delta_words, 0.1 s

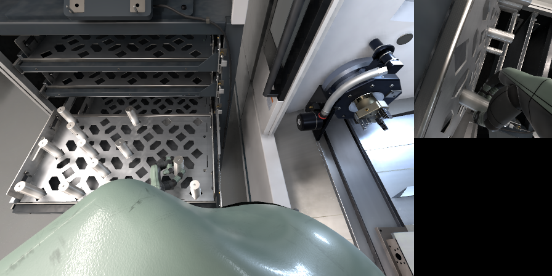R -118 719 321, 69 35 63, -65 -8 76, 31, tips 21 31 148, 32 82 150, 8 81 149, -13 51 67. Base. Head 45 57. Camera 811, 0 84 54, 100 0 0

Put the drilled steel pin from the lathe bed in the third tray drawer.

R left 3 down 2 near 1 tipnear 1 tipright 2 close 14t498526491i498484496m500490496r500500500 B500500500
